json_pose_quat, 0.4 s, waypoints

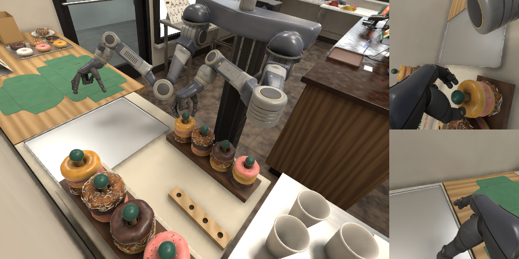R 540 -407 151, 31 40 -86, 79 -62 -1, 96, tips 15 -12 123, 24 106 124, 7 107 126, -10 41 66, -22 39 59. L 359 -1 157, 23 27 -93, -76 65 0, 49, tips 15 -15 125, 24 -79 126, 6 -79 125, -10 -41 65, -22 -40 58. Base. Camera 868 415 689, -60 -42 -68, -64 76 9
{"right": {"position": [0.540, -0.407, 0.151], "rotation": [0.116, -0.868, -0.422, -0.232], "gripper": 0.096, "thumb": [0.015, -0.012, 0.123], "index": [0.024, 0.106, 0.124], "middle": [0.007, 0.107, 0.126], "ring": [-0.010, 0.041, 0.066], "little": [-0.022, 0.039, 0.059]}, "left": {"position": [0.359, -0.001, 0.157], "rotation": [0.165, -0.414, 0.892, 0.075], "gripper": 0.049, "thumb": [0.015, -0.015, 0.125], "index": [0.024, -0.079, 0.126], "middle": [0.006, -0.079, 0.125], "ring": [-0.010, -0.041, 0.065], "little": [-0.022, -0.040, 0.058]}, "base": [0.000, 0.000, 0.000]}

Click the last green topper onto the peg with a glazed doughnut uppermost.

{"right": {"rotation": [0.114, -0.870, -0.418, -0.235], "index": [0.024, 0.106, 0.125], "ring": [-0.010, 0.041, 0.065], "little": [-0.021, 0.039, 0.059]}, "left": {"position": [0.362, 0.004, 0.157], "rotation": [0.042, -0.422, 0.905, 0.018], "thumb": [0.014, -0.015, 0.125], "index": [0.024, -0.080, 0.126], "ring": [-0.010, -0.040, 0.065], "little": [-0.021, -0.040, 0.059]}, "base": [0.000, -0.001, 0.000]}
